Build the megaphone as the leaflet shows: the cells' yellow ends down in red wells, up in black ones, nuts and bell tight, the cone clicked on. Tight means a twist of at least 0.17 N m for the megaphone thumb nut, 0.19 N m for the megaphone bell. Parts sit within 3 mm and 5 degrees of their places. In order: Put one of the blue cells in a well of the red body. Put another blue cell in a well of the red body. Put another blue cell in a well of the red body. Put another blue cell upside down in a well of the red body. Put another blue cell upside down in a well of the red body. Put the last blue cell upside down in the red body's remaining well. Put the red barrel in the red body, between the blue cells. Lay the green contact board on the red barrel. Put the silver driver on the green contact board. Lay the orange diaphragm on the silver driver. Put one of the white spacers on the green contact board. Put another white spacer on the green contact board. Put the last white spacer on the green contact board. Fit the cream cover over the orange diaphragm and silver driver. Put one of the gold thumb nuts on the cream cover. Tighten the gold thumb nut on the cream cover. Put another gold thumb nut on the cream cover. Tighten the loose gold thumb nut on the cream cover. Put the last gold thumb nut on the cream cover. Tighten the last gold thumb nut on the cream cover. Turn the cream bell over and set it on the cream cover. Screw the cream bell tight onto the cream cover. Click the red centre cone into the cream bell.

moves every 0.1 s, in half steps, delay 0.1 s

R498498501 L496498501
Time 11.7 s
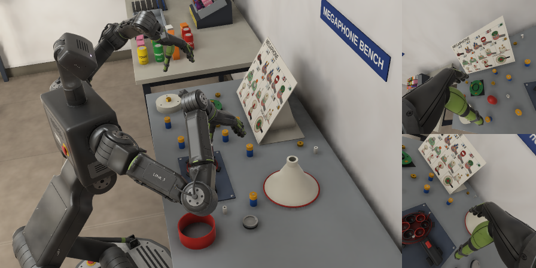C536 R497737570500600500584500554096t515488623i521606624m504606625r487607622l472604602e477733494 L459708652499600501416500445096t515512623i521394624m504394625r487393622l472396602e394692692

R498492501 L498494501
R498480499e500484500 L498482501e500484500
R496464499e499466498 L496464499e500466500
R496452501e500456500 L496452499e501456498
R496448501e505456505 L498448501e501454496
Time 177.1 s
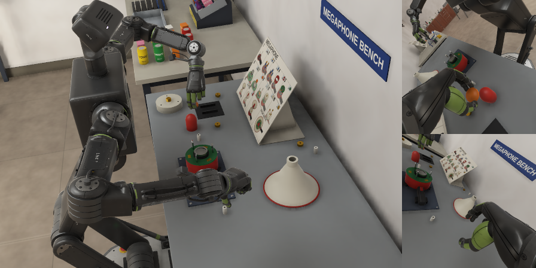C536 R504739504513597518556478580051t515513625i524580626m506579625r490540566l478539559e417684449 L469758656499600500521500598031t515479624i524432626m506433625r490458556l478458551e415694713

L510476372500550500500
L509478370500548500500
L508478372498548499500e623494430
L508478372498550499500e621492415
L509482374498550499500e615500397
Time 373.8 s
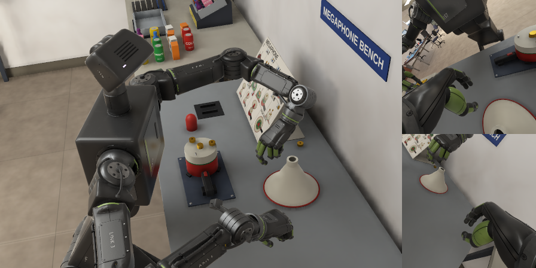C536 R528739460517597514576478561019t515530624i524564625m506564625r490540566l479539559e440703394 L536742549499600501579500561041t515481625i524425625m507425625r490460566l479461560e507689616

L524504540499434498500
L524506540500432500500
L524506540500432500500
L525506538500434500500e462492548
L524506540500432500500
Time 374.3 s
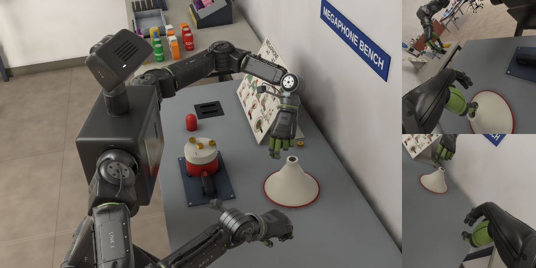C536 R528739460517597514576478561019t515530624i524564625m506564625r490540566l479539559e441703394 L543744559499600501527500596042t515481625i524425625m507425625r490460566l479461560e497689632

L524508540501432498500
L522508539501432498500
L523506537500432500500
L523506537500432500500e470488525
L524508540501432498500e474482520
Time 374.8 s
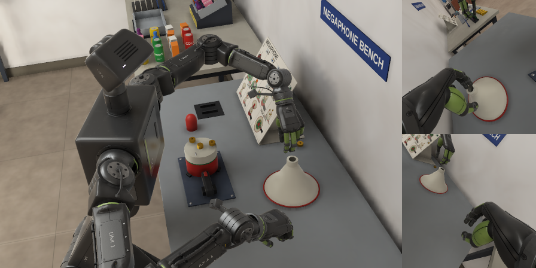C536 R528739460517597514576478561019t515530624i524564625m506564625r490540566l479539559e441703394 L550746570498600500464499593042t515482625i524425625m507425625r490460566l479461560e487687641

L525508538501432498500e477482516
L523508537500432500500e485486510
L525508538500432500500e493488504
L524508540500432500500
L524510540500430500500
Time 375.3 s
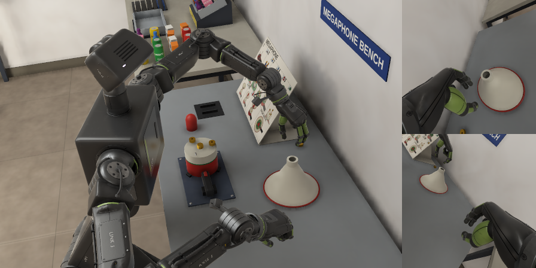C536 R528739460517598514576478561019t515530624i524564625m506564625r490540566l479539559e441703394 L557749581499600500415499553042t515482625i524425625m507425625r490460566l479461560e483684644

L524510540501430498500
L524512540501432498500
L524512540500432500500e524500482
L524512540502430501500e532498473
L524514542502430501500e533500472
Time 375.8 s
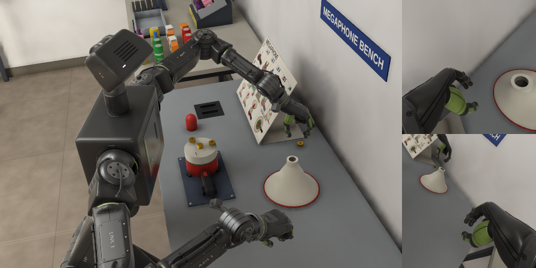C536 R528738460518597514576478561019t515530624i524564625m506564625r490540566l479539559e441703394 L564753592499600500400499491042t515482625i524425625m507425625r490460566l479461560e487684641

L524518542500430500500e533504470
L523522544500432500500
L522530548502432501500
L521548553502434501500
L516564556502442501500
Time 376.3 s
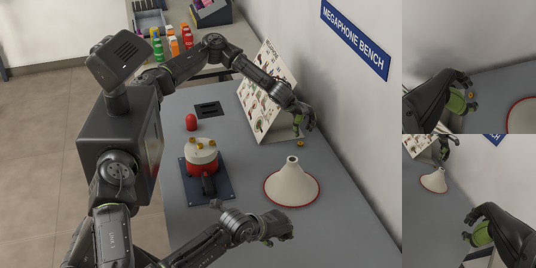C536 R528739460518597514576478561019t515530624i524564625m506564625r490540566l479539559e441703394 L571760604499600500426499433042t515482625i524425625m507425625r490460566l479461560e496688632

L506574555501462498500e520534479
L497572551501484498500
L490556551
L489536547
L492514529
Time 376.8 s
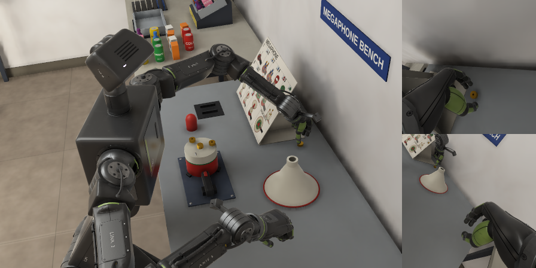C536 R528739460517598514576478561019t515530624i524564625m506564625r490540566l479539559e440703394 L572778618499600500444500417042t515482625i524425625m507425625r490460566l479461560e497696632

hold
L498498499
hold
hold
hold
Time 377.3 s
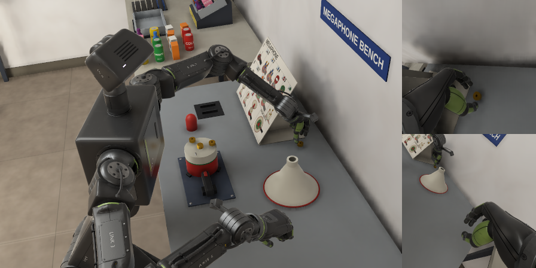C536 R528739460517597514576478561019t515530624i524564625m506564625r490540566l479539559e441703394 L571779620500600500443500418042t515482625i524425625m507425625r490460566l479461560e496696632

hold
hold
L498496499
hold
hold
L498498499
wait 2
L500514500t500491500i500505500m500505500
L502530499
L501534498t500492499i500505500m500505500
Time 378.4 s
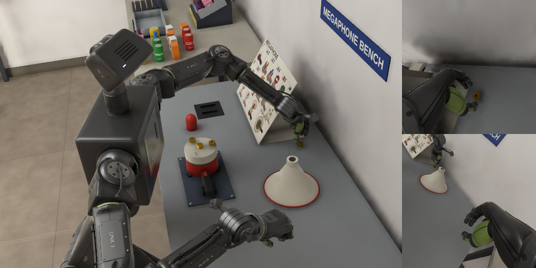C536 R528739460518597514576478561019t515530624i524564625m506564625r490540566l479539559e441703394 L572781620500600500443500417035t515477625i524427625m507428625r490460566l479461560e497698631

L500528500t500493499i500505500m500505500
L498516501i500505500m500505500
L498504501t500501500i500505500m500506500
Li500505500m500506500
Li500506500m500506500
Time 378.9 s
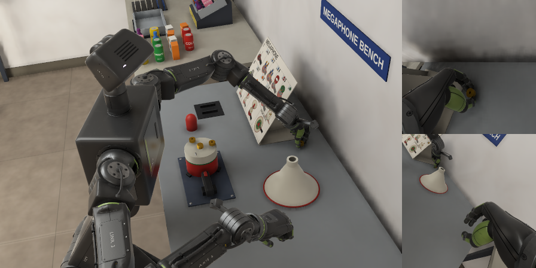C536 R528739460517597514576478561019t515530624i524564625m506564625r490540566l479539559e441703394 L572787620500600500444500417021t515471624i524435626m507436626r490460566l479461560e498700630

Li500506500m500506500
Lt500499500i500501500m500501500
Lt501491498i499502499m500502498r500500499l500500499
Lt502484496i499504498m499504497r500500497l500500497
Lt502481494i498508497m499508496
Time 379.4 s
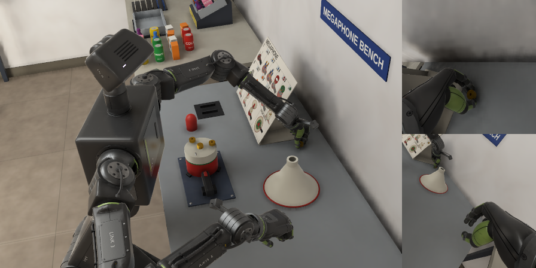C536 R528739460517597514576478561019t515530624i524564625m506564625r490540566l479539559e441703394 L572787620500600500443500417018t515472624i524438626m507439625r490460565l479461559e498700630

Lt502484495r500500497l501500497
Li498510497r500500497l501499497
Lt501485496m500508497r500500497
L499494498r500500497l500500498
L502474486r500500497l500500498
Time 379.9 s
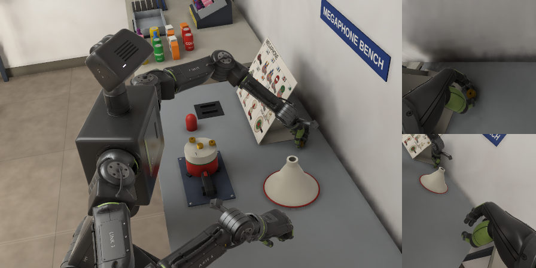C536 R528739460517597514576478561019t515530624i524564625m506564625r490540566l479539559e441703394 L572787620500600500443500418016t515470624i523438625m506440625r490460560l479460555e498700630

L503452472e508476494
L504440464e508468492
L500434461500502500500t501483495r499499499l500499499e505468495
L489420458501518498500e491460512
L470410459501534496500
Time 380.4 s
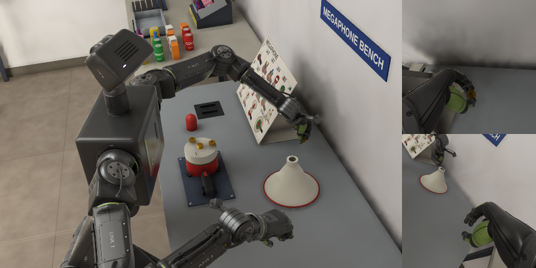C536 R528739460517597514576478561019t515530624i524564625m506564625r490540566l479539559e441703394 L573773612500600500442500419016t514471624i523439625m506440625r490460558l479460552e498692630

L453406468500550492500r500499499l500499499
L440414475500560492500
L437422481502564492500
L436424483503566490500t502483495r500499499
L436428483501566490500e401498560
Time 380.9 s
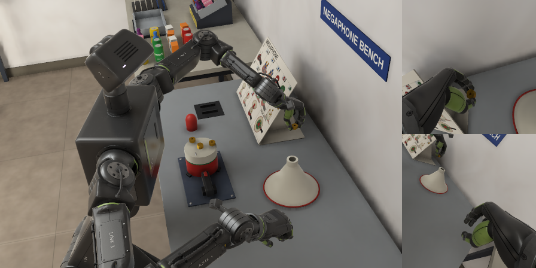C536 R528739460518597514576478561019t515530624i524564625m506564625r490540566l479539559e441703394 L559750604508600500409507458016t514471624i523439625m506440625r490459557l478459551e477685648

L436428483500566492500
L436428483500566492500
L436428485501566490500
L438430485501566490500
L442432486500562492500
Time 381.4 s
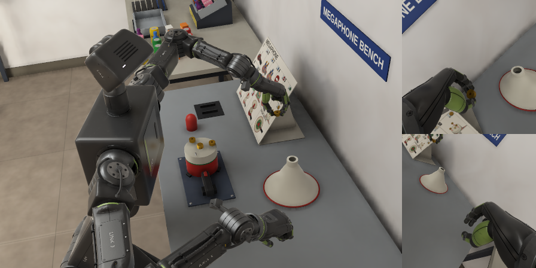C536 R528739460517597514576478561019t515530624i524564625m506564625r490540566l479539559e441703394 L543731599515599495403516518016t514471624i523439625m506440625r490458556l478459551e453690658

L453446489500550494500
L465460492499536496500
L482478497501518498500
L494492498500506500500
hold
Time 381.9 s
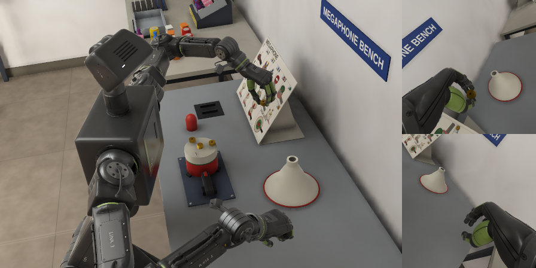C536 R528739460517597514576478561019t515530624i524564625m506564625r490540566l479539559e441703394 L533720596518598490416520550016t514471624i523439625m506440625r490458556l478459551e446693659

hold
hold
hold
B497501500
B489503500
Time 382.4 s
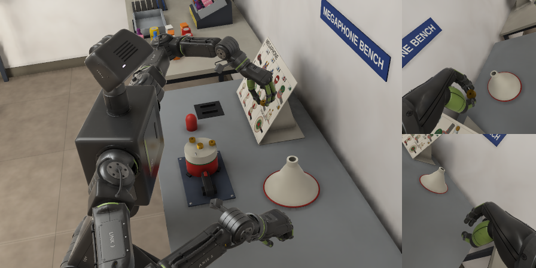C536 R528739460517598514576478561019t515530624i524564625m506564625r490540566l479539559e440703394 L534720596517598490416520550016t514471624i523439625m506440625r490458556l478459551e446693659

B478507500
B466510500
B456514500
B448516500
B442518499
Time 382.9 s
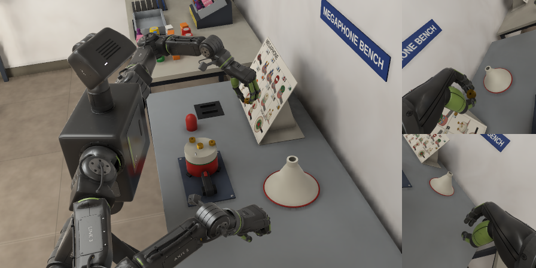C536 R508738468518597514576478561019t515530624i524564625m506564625r490540566l479539559e421703402 L514720604517598490416520550016t514471624i523439625m506440625r490458556l478459551e426694667

B440518499
B440519500
B441518500
B445517500
B451515500
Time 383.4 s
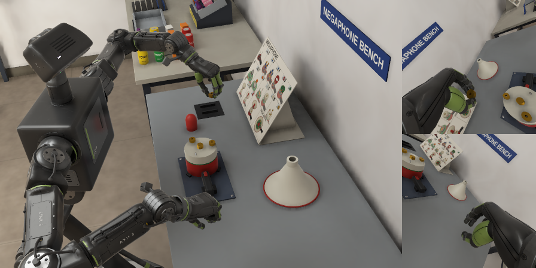C536 R477738481518597514576478561019t515530624i524564625m506564625r490540566l479539559e390703415 L483720617517598489416520550016t514471624i523439625m506440625r490458556l478459551e397693680

B460512500
B470509500
B482506500
B493502500
hold
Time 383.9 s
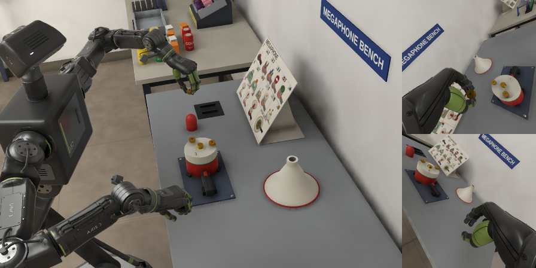C536 R463738487518597514576478561019t515530624i524564625m506564625r490540566l479539559e377703421 L469720623518598489416521550016t514471624i523439625m506440625r490458556l478459551e383693686

hold
hold
hold
hold
hold
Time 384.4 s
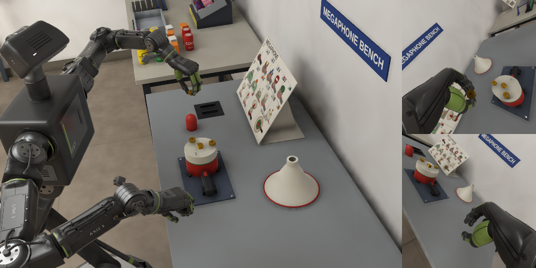C536 R464738486518597514576478561019t515530624i524564625m506564625r490540566l479539559e377703420 L470720622517598490416520550016t514471624i523439625m506440625r490458556l478459551e383693686

hold
hold
hold
L497514472501488504500
L499532444502474509500t503483495i499509497m499506498r500499499
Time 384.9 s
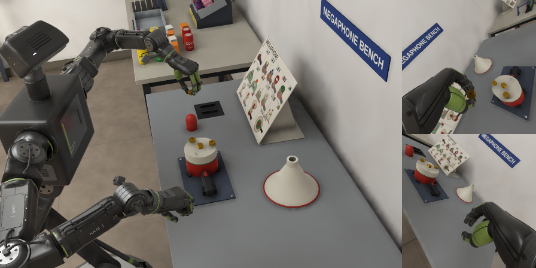C536 R464739487517598514576478561019t515530624i524564625m506564625r490540566l479539559e377703420 L470722621516598490414519547016t514471624i523439625m506440625r490458556l478459551e385692685

L499548419503464511500
L500554407505458514500
L503562399504454516500
L503568397502452515500e653454409
L502574403503454513500e645470394
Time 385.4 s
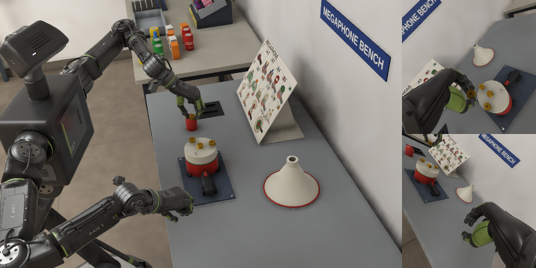C536 R464739486517598514576478561019t515530624i524564625m506564625r490540566l479539559e377703420 L471738596505600498401505511016t514470624i524439625m505440625r490457556l478459551e417680672

L500578417503460511500e624500389
L498574448500474506500e578522420
L496562478499488502500e538528461
L496536499
L497512503
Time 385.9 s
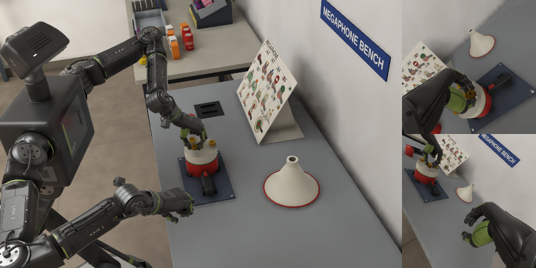C536 R464739486518597514576478561019t515530624i524564625m506564625r490540566l479539559e377703420 L471755584500600501401500490016t514470624i524439625m505440625r490457556l478459551e436684654

hold
hold
hold
hold
L499502502
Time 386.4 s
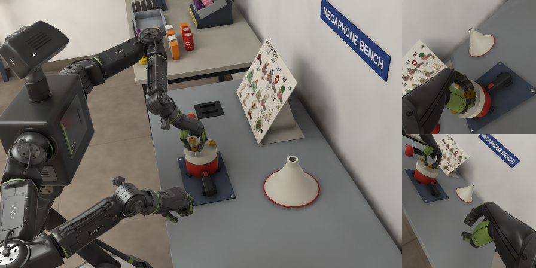C536 R464739486517597514576478561019t515530624i524564625m506564625r490540566l479539559e377703420 L471756584500600501400500490016t514470624i524439625m505440625r490457556l478459551e436684654

L501508504499500502500
L499510504
L499510502
L499510502
L498510501
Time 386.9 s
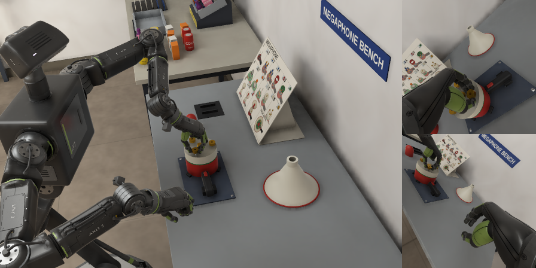C536 R464739486517597514576478561019t515530624i524564625m506564625r490540566l479539559e377703420 L471759584499600500400499490016t514470624i524439625m505440625r490457556l478459551e436686654

L498510501
L498508501
L498498501
hold
Lt501484495
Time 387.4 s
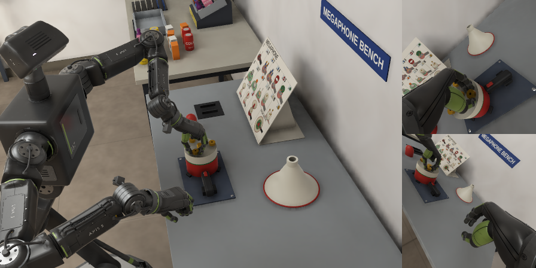C536 R464739486517597514576478561019t515530624i524564625m506564625r490540566l479539559e377703420 L471760585499600500400499490016t514470624i524439625m505440625r490457556l478459551e436687654

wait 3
L498498501500504500500
L498498499500522500500t503476491i498513495m500510495
L498498499500546500500t503473490i497514495m500511495
L498498501500570500500t503472490i497515495m500512495
L496498501499586502500e457482544
